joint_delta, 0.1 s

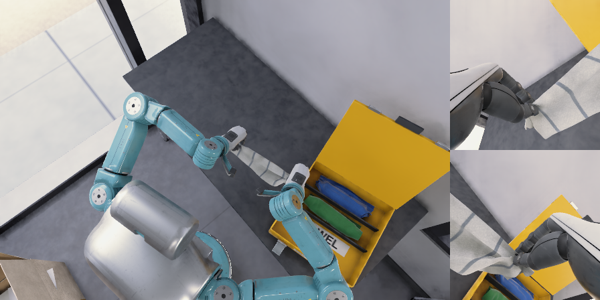R joints 98 53 -56 125 64 -94 58, 503 -209 343, 22 2 -98, 97 9 22, 0, tips 15 38 126, 21 52 126, 4 52 126. L joints 122 18 -83 112 65 -98 91, 492 16 343, 22 1 -98, -98 -2 -22, 0, tips 18 -36 125, 21 -51 126, 3 -45 125. Torso joints 265. Base. Camera 138 -251 1339, 28 27 -92, 62 -79 -4

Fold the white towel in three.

R497497498511495496512500t504535484i497476489m501489494 L497508499516498498507500t501468485i498523489m502508495 B500500500
